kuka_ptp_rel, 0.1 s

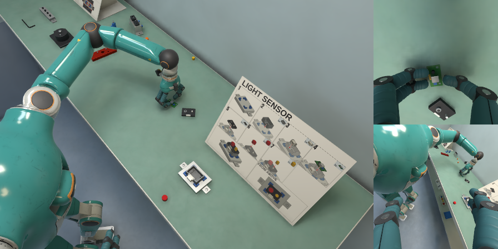R joints 46 70 32 121 144 -97 36, 300 -229 258, -15 85 -51, 85 37 37, 126, tips 0 -75 146, 12 74 147, -12 74 147. L joints 87 93 -63 98 -83 84 65, 494 416 11, -1 0 -100, 80 60 0, 24, tips 0 21 129, 12 -20 131, -12 -20 131. Torso joints 395. Base. Camera 516 -367 956, 3 57 -82, 100 -5 0

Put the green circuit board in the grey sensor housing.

L: PTP_REL {A1 -0.06, A2 -0.03, A3 -0.03, A4 -0.06, A5 -0.03, A6 -0.08, A7 -0.05}
